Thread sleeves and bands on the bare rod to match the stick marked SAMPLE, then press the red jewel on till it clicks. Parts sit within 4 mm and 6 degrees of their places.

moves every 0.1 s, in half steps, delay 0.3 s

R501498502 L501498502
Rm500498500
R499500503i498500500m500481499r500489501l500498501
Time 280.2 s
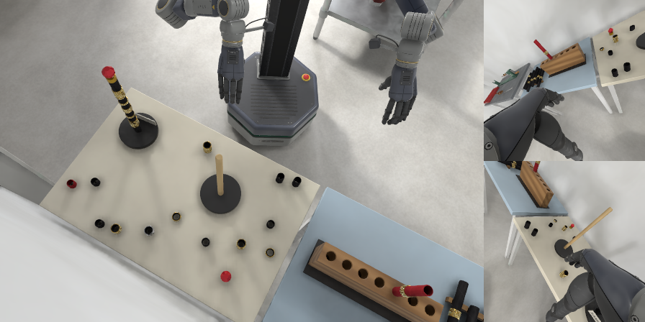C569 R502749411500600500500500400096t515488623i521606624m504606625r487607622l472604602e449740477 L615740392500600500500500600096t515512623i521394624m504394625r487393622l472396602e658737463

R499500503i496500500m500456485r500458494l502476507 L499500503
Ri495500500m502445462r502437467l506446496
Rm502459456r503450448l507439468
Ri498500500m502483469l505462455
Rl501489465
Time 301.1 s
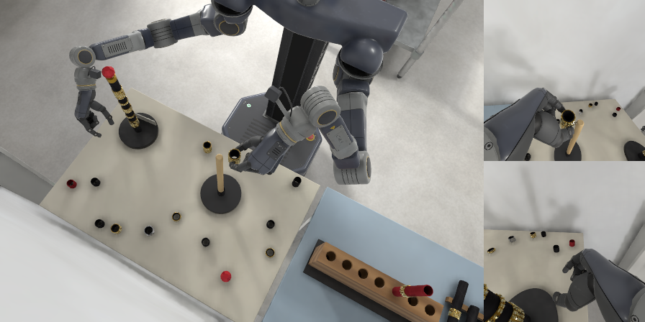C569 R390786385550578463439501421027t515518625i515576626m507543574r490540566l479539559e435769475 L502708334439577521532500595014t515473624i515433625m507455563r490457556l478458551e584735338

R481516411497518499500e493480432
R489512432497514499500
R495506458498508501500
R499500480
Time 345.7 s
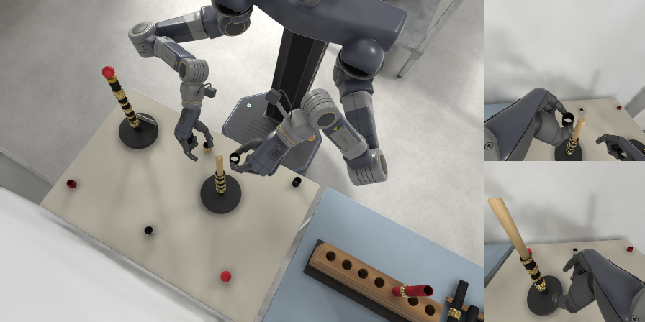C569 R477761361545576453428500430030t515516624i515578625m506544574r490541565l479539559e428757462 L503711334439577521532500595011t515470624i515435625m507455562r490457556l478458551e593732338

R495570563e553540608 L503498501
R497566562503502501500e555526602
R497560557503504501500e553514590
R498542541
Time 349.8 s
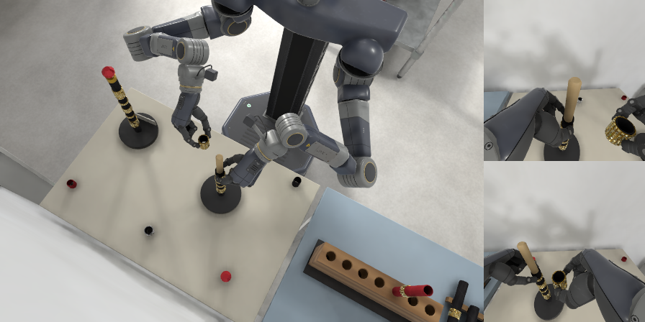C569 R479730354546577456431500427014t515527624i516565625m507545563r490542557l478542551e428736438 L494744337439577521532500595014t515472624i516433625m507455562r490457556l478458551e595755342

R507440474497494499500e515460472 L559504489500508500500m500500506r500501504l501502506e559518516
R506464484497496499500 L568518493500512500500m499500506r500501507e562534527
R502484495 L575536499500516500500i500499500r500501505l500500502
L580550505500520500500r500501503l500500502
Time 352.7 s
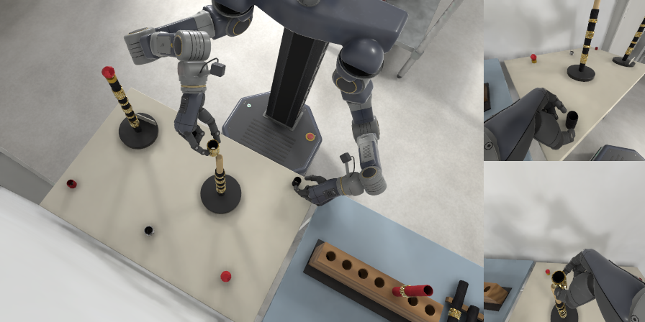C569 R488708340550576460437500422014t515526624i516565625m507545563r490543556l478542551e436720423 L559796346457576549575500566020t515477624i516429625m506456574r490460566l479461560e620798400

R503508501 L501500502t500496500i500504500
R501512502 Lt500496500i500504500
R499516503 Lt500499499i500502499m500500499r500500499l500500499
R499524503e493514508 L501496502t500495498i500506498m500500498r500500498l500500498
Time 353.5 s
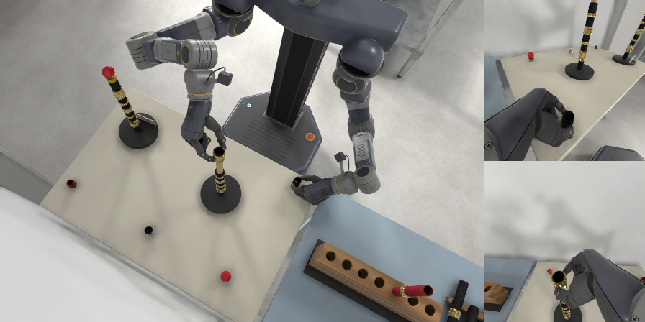C569 R490713338550576460437500422014t515526624i516565625m507545563r490543556l478542551e436723422 L558797347457576549575500566012t515473624i516434625m506456574r490460566l478461559e619798401

R499558503 L466412494500494500500m500500497r500500497l501500498e533460431
R500544504 L457410490498494501500m500500497r500500497l500500498e530450421
R502528504 L450412489498494501500
R501516502 L447414488500492500500m500500497r500499497l500500498
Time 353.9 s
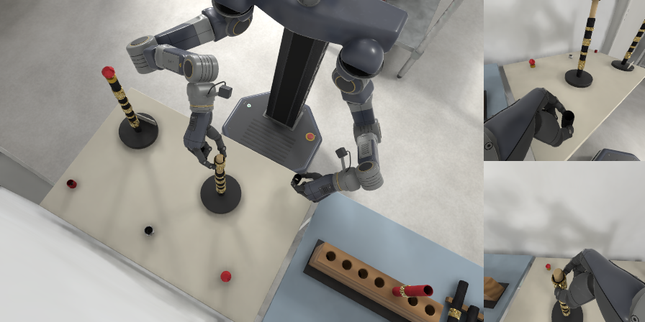C569 R490729338550576460437500422014t515526624i516565625m507545563r490543556l478542551e434735426 L554783346457577548574500567011t515471624i515435625m506456569r490460562l479460555e626792389

R499508503 L445414487501492502500
R499502503t501508498i501492498 L444414485501490502500m500500497l500499498
Rt500503499i500497499 L444416485501486502500e485430423
Rt500499500i500501500 L443418488501482502500m500499498r500499499
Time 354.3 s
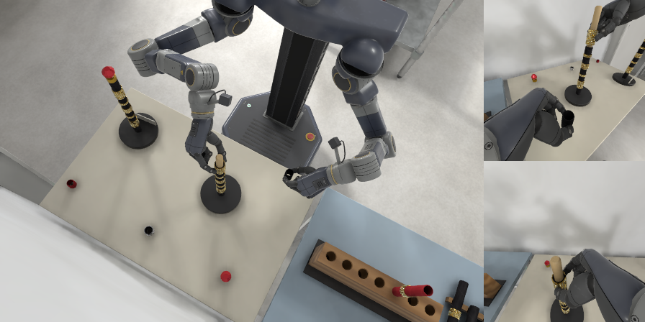C569 R490735338550576459437500422014t516527624i516566625m507545563r490543556l478542551e433738427 L543764342455577545570500571011t515471624i515435625m507456566r490460558l479460553e627778369

Rt500498500i500502500 L443418488501480502500
R498498505t500499500i500501500 L443418488499480503500
R490496512t500499500i500501500e493496512 L442418486499482503500i502510497r499499499l500499499
R478494519t500494500i500506500m500499502r500499501l500499501 L440418487500486500500
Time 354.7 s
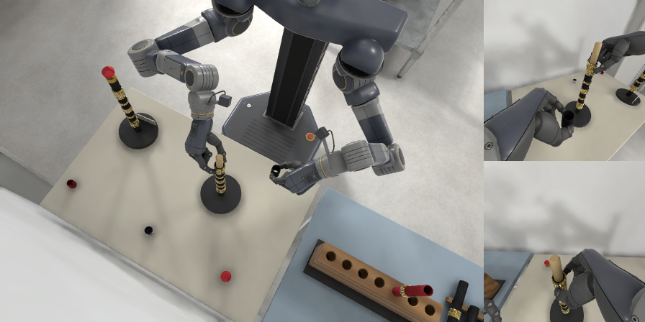C569 R490735338550576460437500422015t516525624i515567625m507545563r490543556l478542551e433738427 L531747339451577541563500577011t515471624i515435625m507456564r490459557l478459552e624766356

R464490531t500491500i500510500m500499506r500500503l500500503 L438418488500490500500e447412459
R453490541m500498507r500499504l500499503 L441420489500494500500e445416469
R445488547m500499507r500497505l501498506 L444424490500494500500e445424478
R441486549m500500506r500498506 L448430490e448434485
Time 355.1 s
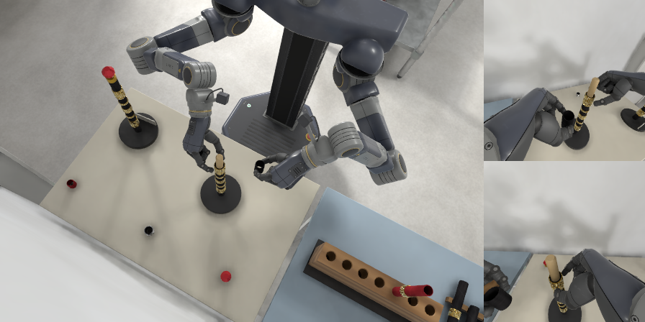C569 R488735340550576459437500422019t515523624i515569625m507545563r490543556l478542551e432738430 L518729335446577534553500585011t515471624i516435625m507455563r490458556l478458551e614748344

R453488541r500500504l500500503 L463448492498496501500
R470490526r500501503l500500502 L479468494
R488494512r500500502 L494486496
L500496500
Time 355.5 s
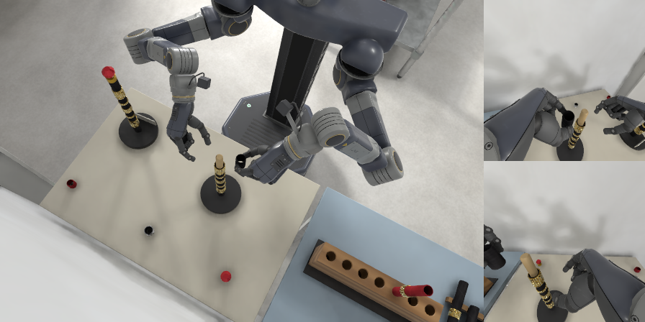C569 R476732350550576459437500422030t515516624i515578625m507543572r490540562l478539557e427741441 L505712332445577532549499587011t515471624i516435625m507455563r490458556l478458551e602730339

Rl501500501
hold
hold
hold
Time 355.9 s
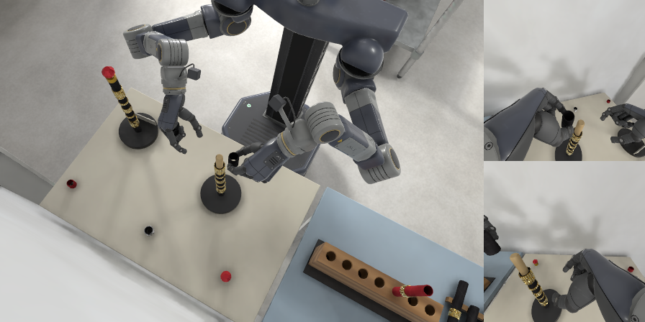C569 R472731353550576459437500422030t515515624i515578625m507544574r490541565l478539559e427742445 L502708331444577531548500588011t515471624i516435625m507455563r490458556l478458551e598726338

L493498508
L480498514
L471500519
L469500519
L474500515
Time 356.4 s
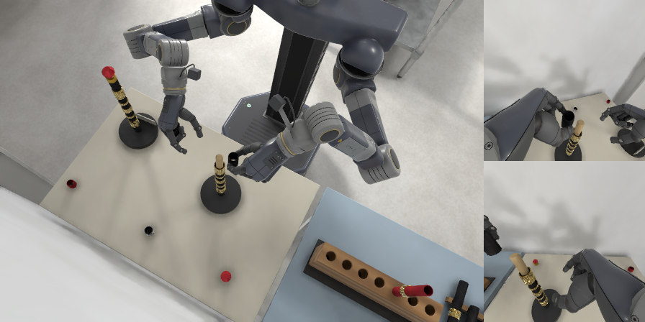C569 R472731353550576460437500422030t515515624i515578625m507544574r490541566l479539560e427742445 L501708332444577531548500588011t515471624i516435625m507455563r490458556l478458551e598726338

L479498512
L489500510
L496506506
L501510502
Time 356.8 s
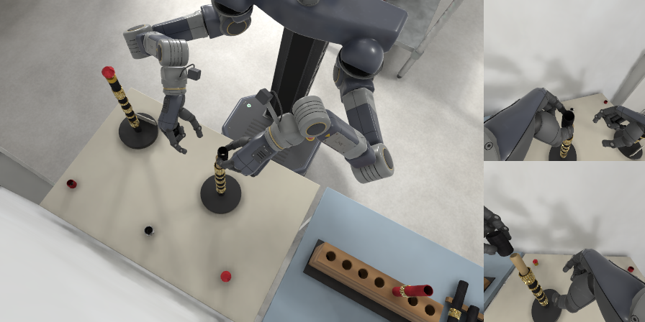C569 R472731353550576459437500422030t515515624i515578625m507544574r490541566l479539560e427742445 L494708336444577531548500588011t515471624i516435625m507455563r490458556l478458551e592724338

L501512502
L501516502
L503522501e509512500
L503538501e515526499
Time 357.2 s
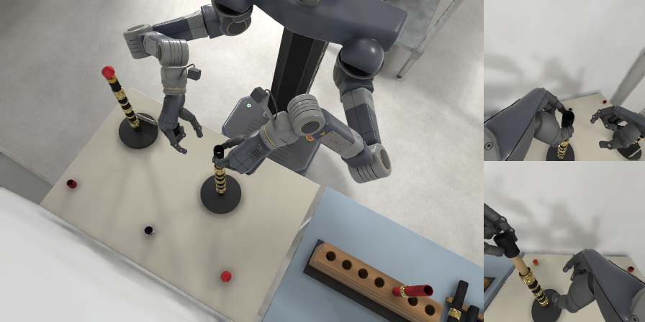C569 R472731353550576459437500422030t515515624i515578625m507544574r490541566l479539560e427742445 L493709336444577531548500588011t515471624i516435625m507455563r490458556l478458551e591725338

Re500500500 L503552501e513538500
L501548502
L501534502
L501520502
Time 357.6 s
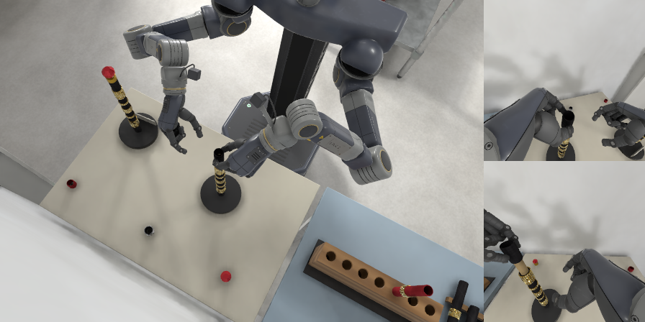C569 R472731353550576459437500422030t515515624i515578625m507544574r490541566l479539560e427742445 L493717336444577531548500588011t515471624i516435625m507455563r490458556l478458551e594731338

L501510502t501492498i500507498r500499500
Lt500497499i500502499
Lt500501500i500499500r500501500
L503500501t500502500i501498500r500501500
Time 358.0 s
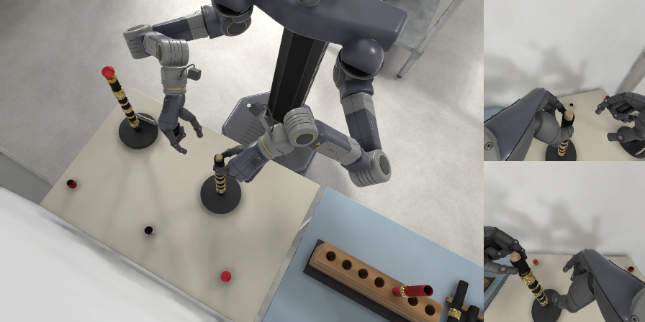C569 R472731353550576459437500422030t515515624i515578625m507544574r490541566l479539560e427742445 L493724336444577531548500588011t515471624i516435625m507455563r490458556l478458551e595735338

Lt500503500i500497500
Lt500503500i500497500
Lt500503500m500500502r500500501l500501501
Lt500503500m500501505r500502503l501503503
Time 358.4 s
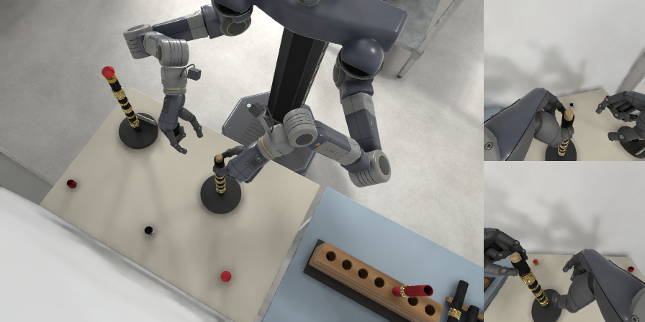C569 R472731353550576460437500422030t515515624i515578625m507544574r490541566l479539560e427742445 L493724336444577531548500588014t515473624i516433625m507455563r490458556l478458551e596735338

L503498501t500505500i500496500m500500506r500501506l500501504
L513496496t500510500i499490500m500500506r500501504l501501503
L528492489m500500506r500500503l501500505
L538490482m500501505r500500502
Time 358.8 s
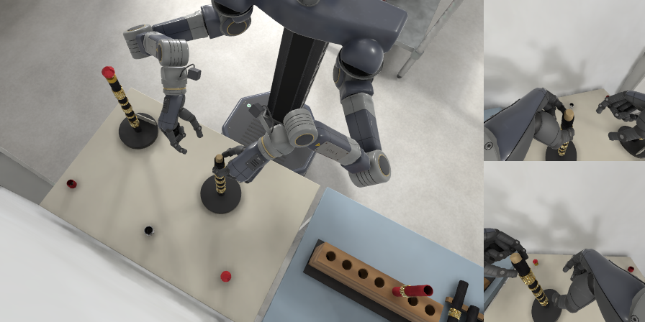C569 R472731353550576460437500422030t515515624i515578625m507544574r490541566l479539560e427742445 L493724336444577531548500588019t515477624i516430625m507456566r490459558l478460553e596735338

L544494476r500500502l500500504
L544512463501496502500r500500502e535520507
L541532447501492502500r500500502e541532511
L533552435501492502500r500500502e531544514
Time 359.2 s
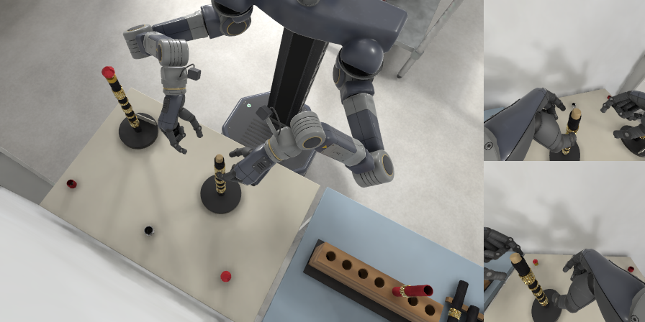C569 R472731353550576459437500422030t515515624i515578625m507544574r490541566l479539560e427742445 L499723333444577531548500588032t515486624i515421625m507456574r490460563l479461558e601737339

L523566429501490502500e523552515
L514574429501490502500r500500501e514552515
L508576429501490502500e505550515
L504578431500490504500e501546515
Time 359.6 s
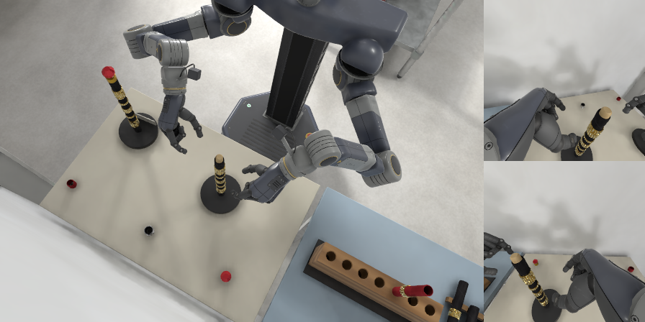C569 R472731353550576459437500422030t515515624i515578625m507544574r490541566l479539560e427742445 L507732320441576528544500590033t515486624i515421625m507457574r490460565l478461559e608746342

L501580433500488504500
L500582436502488504500
L498582436502488504500
L496584437499486503500
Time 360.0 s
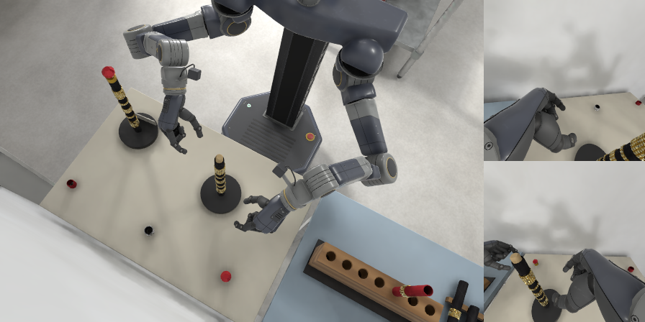C569 R472731353550576459437500422030t515515624i515578625m507544574r490541566l479539560e427742445 L508749303437574525537500593033t515486624i515421625m507457574r490460566l478461559e609757346

L495584440499486503500e483528511
L497584439499486503500e481522507
L497582439499486503500e476520505
L499578443499488503500e470516503
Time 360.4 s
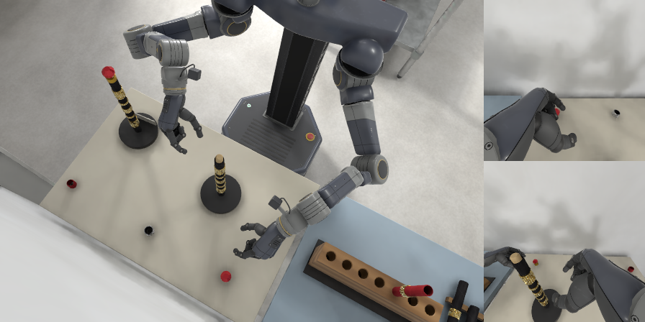C569 R472731353550576460437500422030t515515624i515578625m507544574r490541566l479539560e427742445 L507768289434572519528500596033t515486624i515421625m507457574r490460566l478461559e606765348

L499572447499490503500e467510501
L499552461500492500500
L499530476500494500500
L501510488
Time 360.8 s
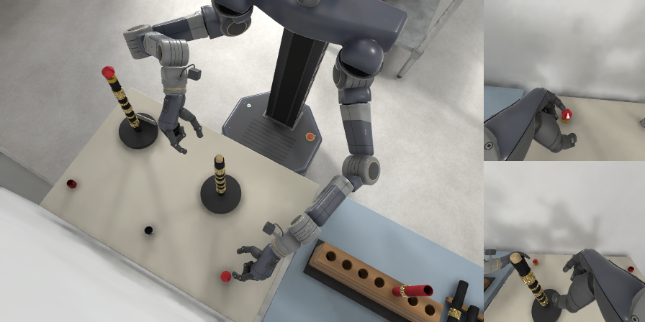C569 R472731353550576460437500422030t515515624i515578625m507544574r490541566l479539560e427742445 L506787275431571513519500598033t515486624i515421625m507457574r490460566l478461559e600768350

L502502499
hold
hold
hold
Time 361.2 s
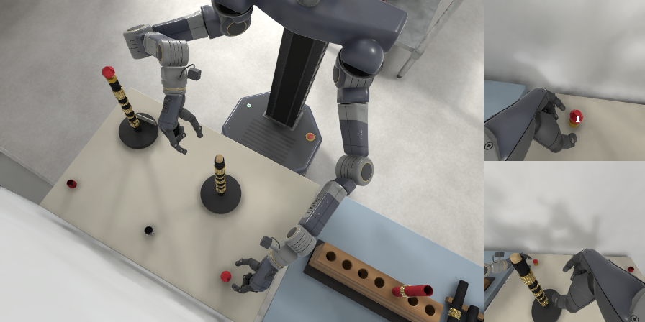C569 R472731353550576459437500422030t515515624i515578625m507544574r490541566l479539560e427742445 L506794270430571511516500599033t515486624i515421625m507457574r490460566l478461559e598769349

hold
L494504501t500497500i500502500
L485512501t501493500i501507500m500500498r500500499l501500499
L475522499t500498500i500502500m499500500r500500501l501500500
L471530496t500494500i500506500m500500499r500500499l500500499
L474526497t500496500m500500501r500500501l500500501
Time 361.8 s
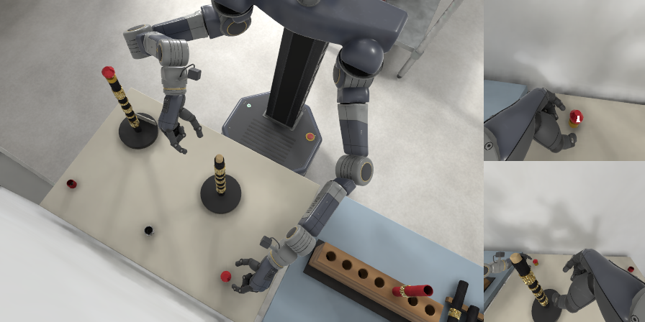C569 R472731353550576460437500422030t515515624i515578625m507544574r490541566l479539560e427742445 L505794270430571511516500599031t515485624i515422625m507457574r490460566l478461559e596769349

L484516499
L494506501t500497500i500504500
Lt500497500i500504500
Lt500496500i500504500
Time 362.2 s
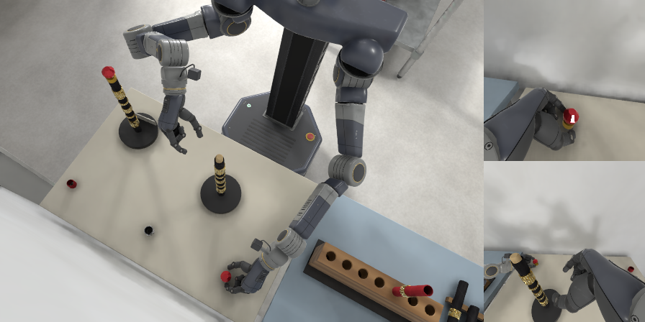C569 R472731353550576460437500422030t515515624i515578625m507544574r490541566l479539560e427742445 L500800269430571511516500599023t515480624i515427625m506457573r490460565l479461559e591769349

Lt500496500i500504500
Lt500496500i500504500
L501496502t500496500i500504500
L501484502t500498500i500502500l500500499
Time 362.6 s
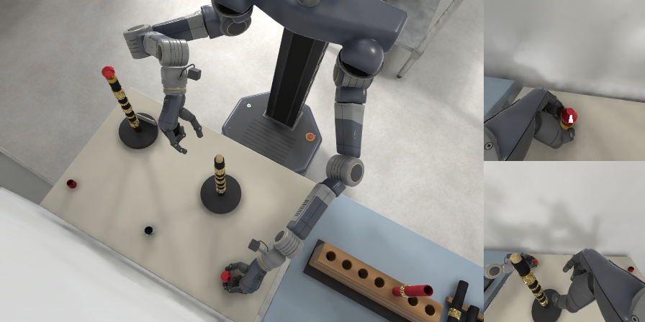C569 R472731353550576459437500422030t515515624i515578625m507544574r490541566l479539560e427742445 L499801269430571511516500599016t515475624i515432625m506457574r490460566l479461560e590769349

L502466504t500494498i501506498m500500498r500500498l500500498
L502442513500506500500t500490497i501510497m500500497r500500497l500500497
L501420524500512500500i501510497m500500497r500500497e517474485
L502408537500514500500t500489498i501510498m500500497r500500497l501499497e524472486
